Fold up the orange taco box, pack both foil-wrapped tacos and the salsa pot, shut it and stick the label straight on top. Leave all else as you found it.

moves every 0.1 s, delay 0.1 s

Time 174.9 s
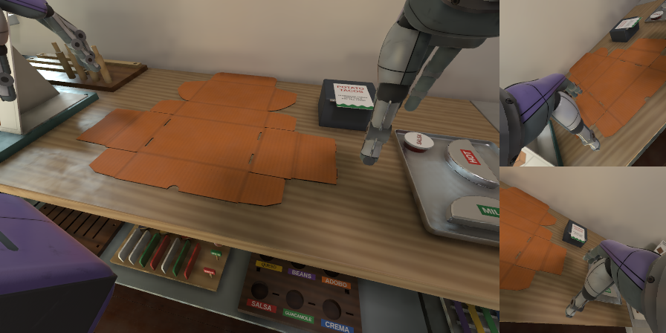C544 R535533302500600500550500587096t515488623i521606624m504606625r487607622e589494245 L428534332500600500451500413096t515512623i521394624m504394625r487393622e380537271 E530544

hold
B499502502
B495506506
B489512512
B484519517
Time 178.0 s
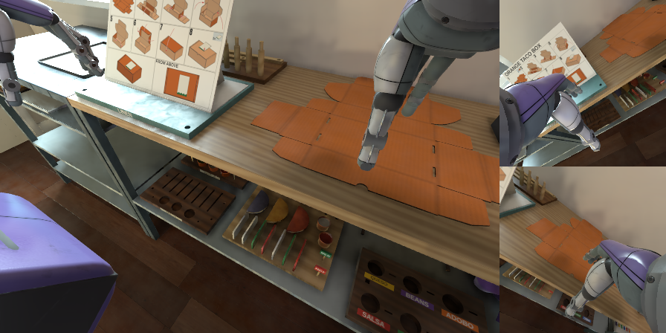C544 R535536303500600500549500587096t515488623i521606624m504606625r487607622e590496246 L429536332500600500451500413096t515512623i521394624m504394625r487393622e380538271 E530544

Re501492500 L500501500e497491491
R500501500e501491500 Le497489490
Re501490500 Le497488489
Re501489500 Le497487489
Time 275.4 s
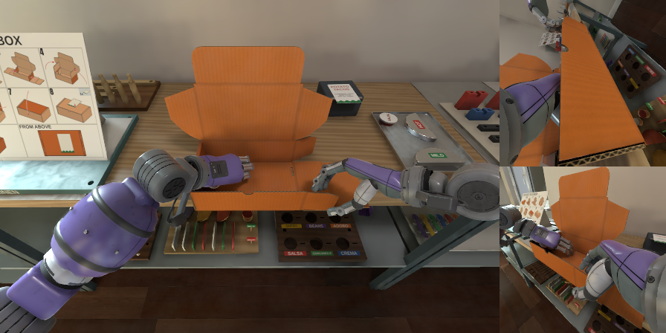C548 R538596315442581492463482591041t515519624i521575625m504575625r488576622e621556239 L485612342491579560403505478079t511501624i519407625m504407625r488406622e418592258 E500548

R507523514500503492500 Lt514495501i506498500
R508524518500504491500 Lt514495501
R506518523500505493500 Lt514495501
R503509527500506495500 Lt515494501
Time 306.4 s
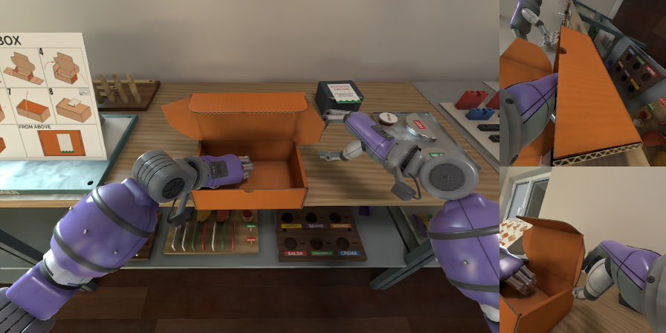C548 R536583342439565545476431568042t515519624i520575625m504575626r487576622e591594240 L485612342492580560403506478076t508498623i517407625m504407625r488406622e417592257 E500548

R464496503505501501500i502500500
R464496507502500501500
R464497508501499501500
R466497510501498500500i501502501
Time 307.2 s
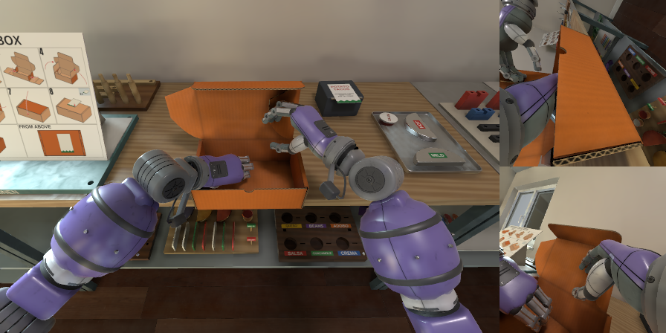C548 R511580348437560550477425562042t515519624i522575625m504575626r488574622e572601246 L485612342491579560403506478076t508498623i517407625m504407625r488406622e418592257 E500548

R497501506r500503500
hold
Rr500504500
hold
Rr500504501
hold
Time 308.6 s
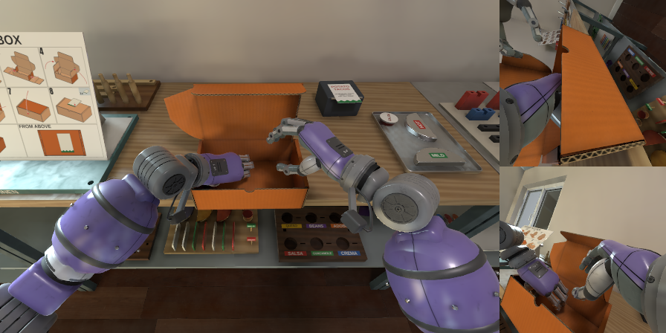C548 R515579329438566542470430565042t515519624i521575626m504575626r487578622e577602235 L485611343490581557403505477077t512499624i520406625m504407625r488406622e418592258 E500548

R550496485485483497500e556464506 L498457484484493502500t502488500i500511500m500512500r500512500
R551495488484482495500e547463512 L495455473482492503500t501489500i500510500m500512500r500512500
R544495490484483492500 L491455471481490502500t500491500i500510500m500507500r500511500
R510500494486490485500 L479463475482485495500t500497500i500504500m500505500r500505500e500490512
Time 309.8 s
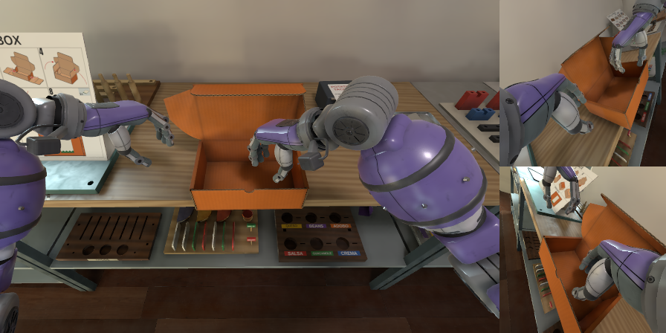C548 R509587327490599503433490573042t515519624i521575626m504575626r487576621e585579273 L454578331525596511443524422042t515482624i521425626m504425625r488424622e411588256 E500548

R498547519498495494500 L459492532503484474500
R502545510496497496500 L474495521503490483500
R503538505497498497500 L491499508
R502530502 L500500501500499500500
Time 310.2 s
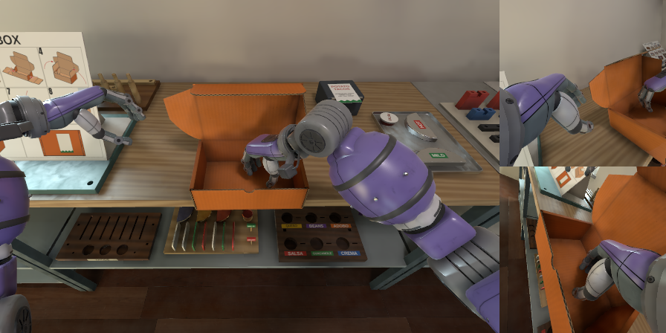C548 R506606336499600501427499568042t515519624i521575626m504575626r487576621e579581275 L438574344554581523472543414042t515482624i521425626m504425625r488424622e414591255 E500548

R501524500
R500513499
R501511499
Ri500501500
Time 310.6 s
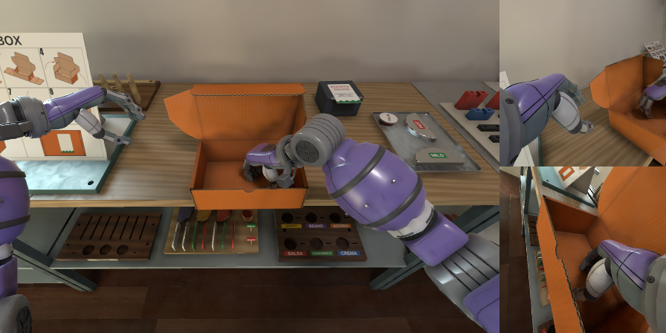C548 R506611337500600501426499568042t515518624i521574625m504575625r487576621e578583274 L438574344553581523473543414042t515482624i521425626m504425625r488424622e414591256 E500548

hold
Rt500502501 L501500504
L504502519497500502500
Ri500502500 L508505535493499504500
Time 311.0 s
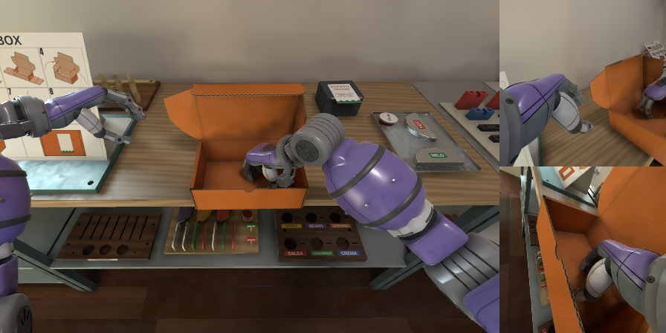C548 R506611337500600501426499568042t515518624i521574625m504575625r487576621e578583274 L439574345553582523472542414042t515482624i521425626m504425625r488424622e414591256 E500548

L512507542492499505500
L515508537493499505500
L522509522496499503500
Rt500502500 L527509507
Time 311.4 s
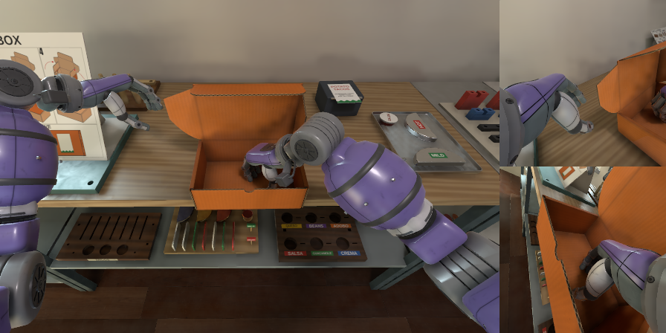C548 R506611337500600500426500568042t515518625i521575625m504575625r487576621e578583274 L444577359548587514471531409042t515482624i521425626m504425625r488424622e416583268 E500548

L523509495502500499500
L516509488506500497500
Ri501501500 L507508482508501495500
Rt501503500 L503507478510501494500e507523470
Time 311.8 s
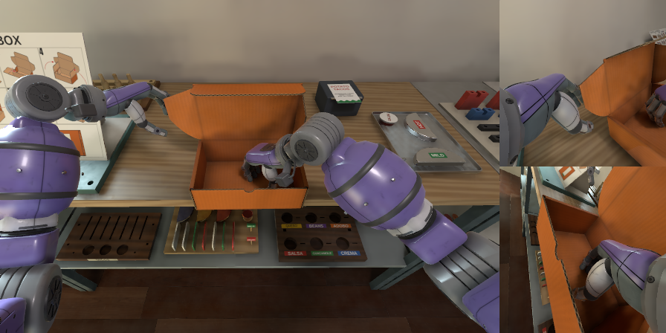C548 R506611337500600501426500568043t515518624i521575625m504575625r487576621e578583274 L452581357550585519472536411042t515482624i521425626m504425625r488424622e420588266 E500548

L505505475512501493500e511524465
L510504474514501493500e514524462
Ri500500501 L517503475519500494500e521524459
L523502478521499495500e529524459
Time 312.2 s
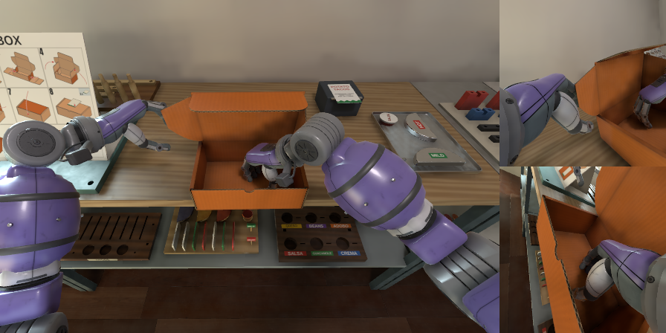C548 R506611337500600501426500568043t515518624i522576625m504575625r487576621e578583274 L455582348557576531474552418043t515482624i521424626m504425625r488424622e424597252 E500548

L529499484518498496500i501502500e527517467
Rt501504500 L532497491513497498500i501502500e516509477
Ri499500500 L534496499508498499500e508504489
Rt501505500 L536497504504500499500i502500500e503501500
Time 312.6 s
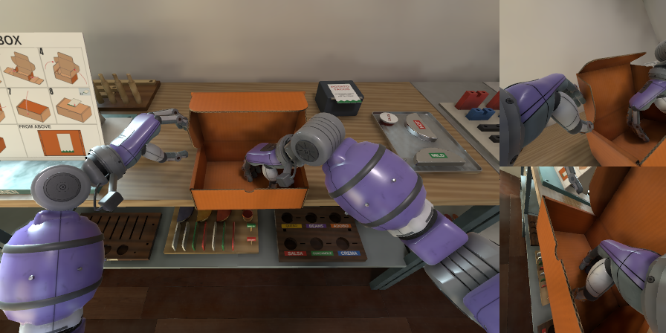C548 R506611337500600501426499568043t515517624i521575626m504575626r487576621e578583274 L467581341558562553481573435042t515482624i520426625m504425625r488424622e434605238 E500548

L535499507502502500500e502499507
L533500507501502500500e500498510
L530500509500502500500i501498500e504498512
L526500511e504498514
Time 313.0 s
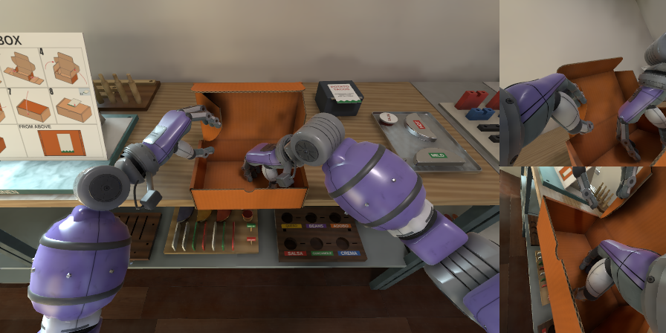C548 R506611337500600501426499567043t515518624i521575626m504576626r487576621e578583274 L480580343559560554481575437041t515482624i522426625m504426625r488424622e435605239 E500548

Rt501505500m500499500 L522500516500501500500i499499500m500499500e500496517
L515501517
Rt502505500 L508501513r500498500
hold
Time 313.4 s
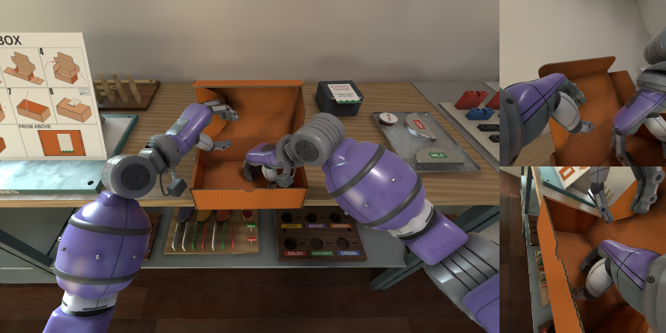C548 R506611337500600501426499567042t514518625i521576626m504575626r487576621e578583274 L489580349560560553480575437042t515482624i521425625m504425625r488426621e436604246 E500548

Lr499497500
hold
Rt502505499i500499499 Lr499496501
L499501499
L498500484499501501500r500496501
Rt502506500i500499500m500501500 L498499468
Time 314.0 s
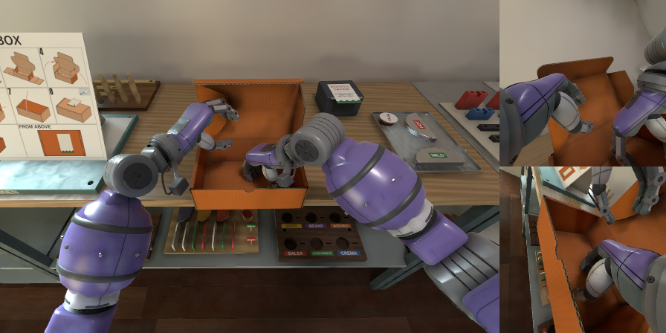C548 R506611337500600501426500567042t515518624i521575625m504575625r487576621e578583274 L489580348560560553480575437042t515482624i521425625m504425625r487424622e437603246 E500548

L498498459498501502500
R501509499t502502500i500503500m500505500r501503500 L496498460497501503500
R499501501501503501500i500504500m500505500 L485500468495501505500
R495493502503507503500t502500500i500504500m500505500 L471501478493500507500r500502500
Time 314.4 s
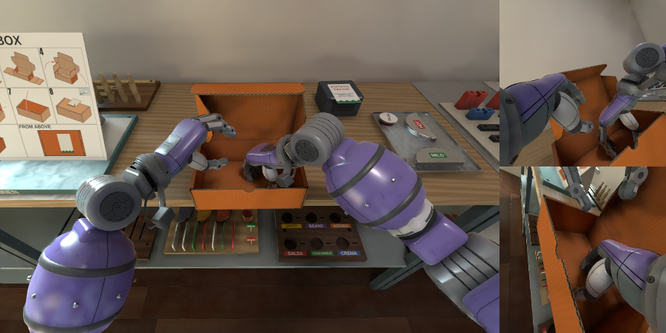C548 R506611336500600501426500568043t515519624i521576625m504577625r487577621e578583274 L487579332558564550476572435042t515482624i521425625m504425625r487422622e434605234 E500548

R487490505509516506500r500501500 L459501488490499509500e469490497
R481493507513524508500t499497500m500500501 L451501494489498510500e465486504
R478497509515528510500t498496500m500499500 L448502498489497510500
R479498511515526510500i500499500 L450503501489498511500t500502500i500497500m500497500r500498500
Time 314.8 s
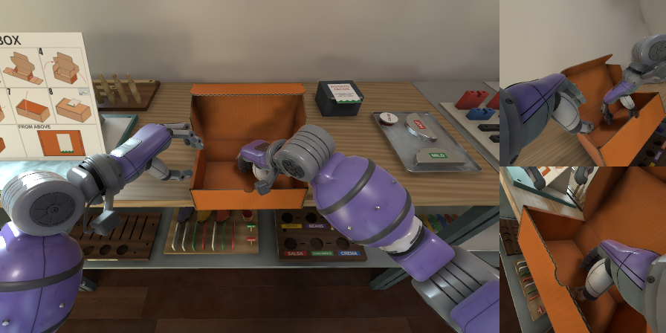C548 R500609339494599514446485583047t516518624i521579625m504580625r488579621e574588270 L469580326548577542469559426042t515482624i521425625m504425625r487424622e422602231 E500548

R484498515511519507500m500499500 L455504512487502518500t500505500i500495500m500495500r500495500
R491498520507511504500 L462505523485507524500
R497500532 L465506530484509527500t500503500
R499501541501502500500 L468506528486508525500
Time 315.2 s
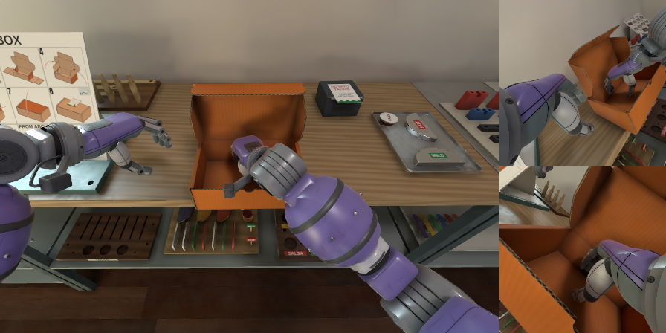C548 R495608347490595529469469590049t515515624i521578625m504579625r488579621e564594266 L450582332526594523453533418051t515486624i521420625m504420625r487419622e405589242 E500548

R500500545 L479503518491505516500
R500499545 L492501506497502506500
R500499545e488479526
R500499545
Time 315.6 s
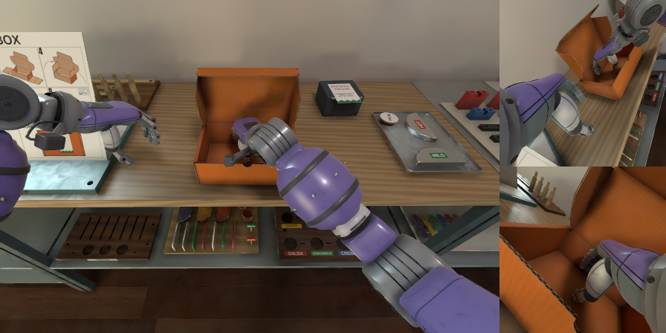C548 R494608366491595529470469590049t515515624i521578625m504579625r488579621e558589275 L442584337508599511443514419052t515487624i521420625m504420625r487419622e399578255 E500548

R501500545
R500500544
R500500535
R501497523500499500500
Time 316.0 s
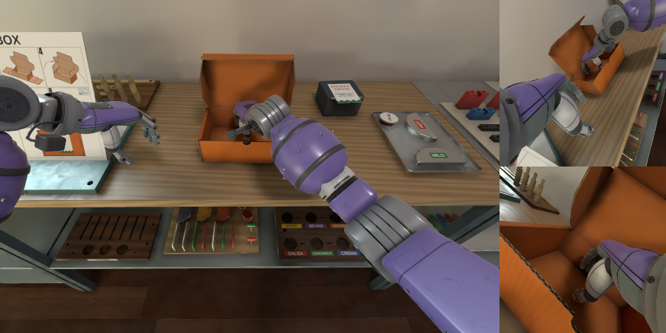C548 R494608384491595529470469590049t515515624i521578625m504579626r488579621e550578286 L442584337508599512443514419052t515487624i521420625m504420625r487419622e399578255 E500548

R509487503497494499500
R517474484495488498500
R520462474494487498500
R517455472494491498500t500497501i500503501m500503500r500503500
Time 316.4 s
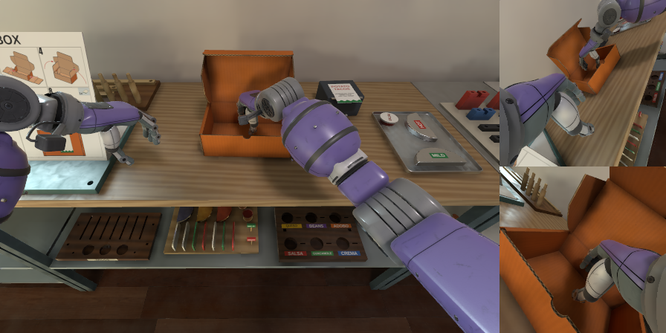C548 R499600383490597524460474588049t515515624i521578625m504579626r488579621e553573290 L442584337508599512443515419052t515487624i521420625m504420625r487419622e399578255 E500548

R518453471494494497500t500492501i500509501m500508500r500509500e530487503
R524458468495497497500t500491500i500509500m500508500r500509500e532489499
R536475461496500499500m500506500
R548489457498502500500
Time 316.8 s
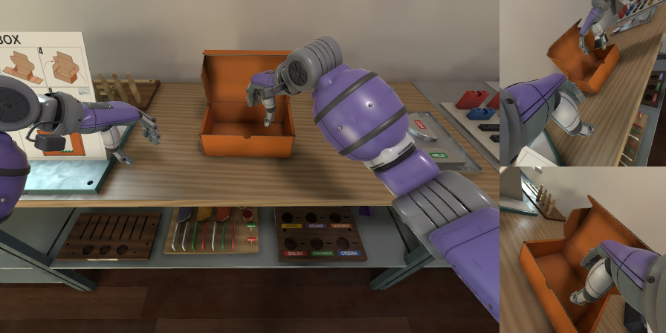C548 R508582371491598517453481586064t515507625i521587626m504586626r488587621e566569290 L442584337509599512443515419052t515487624i521420625m504420625r487419622e399578255 E500548

R558501462498503499500t500499500
R564504473497504499500
R567508489496505499500
R568510502495506499500
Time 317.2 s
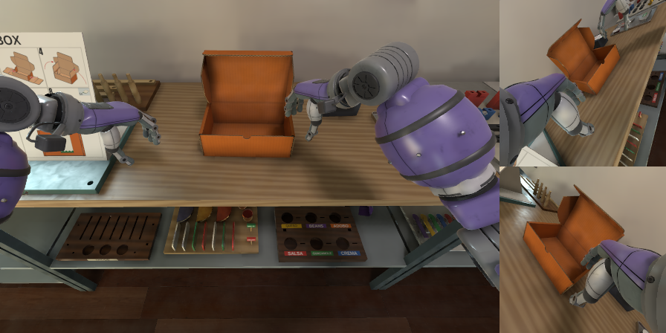C548 R532582357493599515458483589068t515505624i521588625m504588626r488588621e586573278 L442584337508599512443515419052t515487624i521420625m504420625r487419622e399578255 E500548

R570512509495507498500
R570511511495507498500
R570511511496507498500
R570511511496507498500
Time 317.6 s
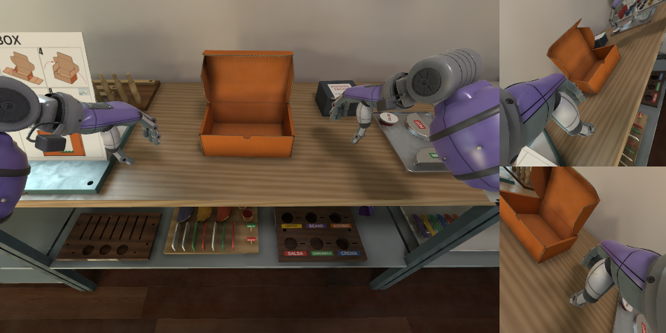C548 R561587361496600509466490594068t515505624i521588625m504588626r488588621e598569271 L442584337508599512443515419052t515487624i521420625m504420625r487419622e399578255 E500548

R570511511496507498500
R570510511496508498500
R568510511496508498500
R563510510496507498500
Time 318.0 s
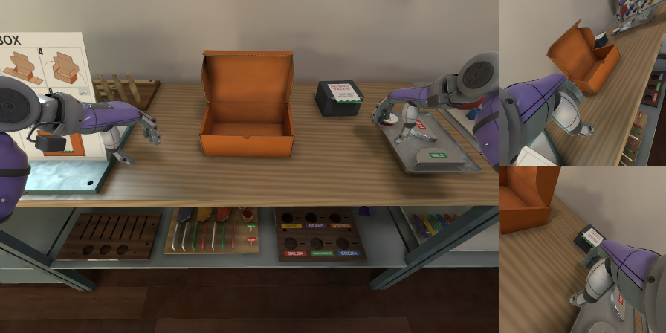C548 R591592365499600503476497597068t515505624i521588625m504588626r488588621e602564270 L442584337508599512443515419052t515487624i521420625m504420625r487419622e399578255 E500548

R539506507
R514502503
hold
hold
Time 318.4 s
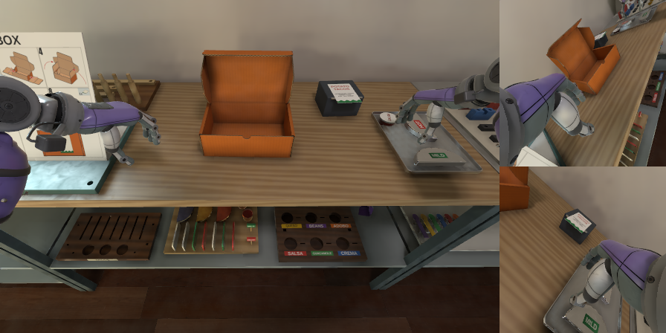C548 R605594368500600500481500598068t515505624i521588625m504588626r488588621e602560273 L442584337508599512443515419052t515487624i521420625m504420625r487419622e399578255 E500548

hold
R500501500
R500501499 L500500499
R500500499
R500499499
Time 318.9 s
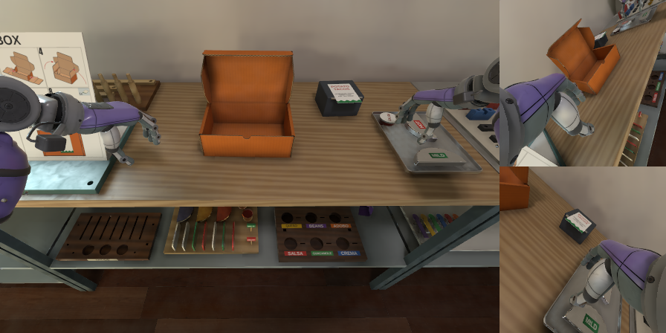C548 R605594368500600501481500598068t515505624i521588625m504588626r488588621e602560272 L442584337508599512443515419052t515487624i521420625m504420625r487419622e399578255 E500548

hold
hold
hold
B504499500
B515497500
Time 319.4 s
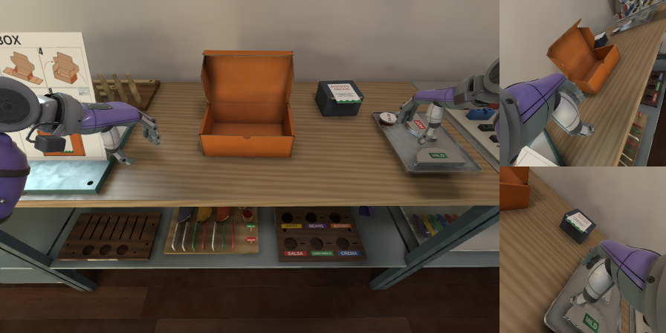C548 R605594367500600501481499598068t515505624i521588625m504588626r488588621e603560272 L442584337508599512443515419052t515487624i521420625m504420625r487419622e399578255 E500548

B531494499
B545491499
L501502505 B553490499
B554490499
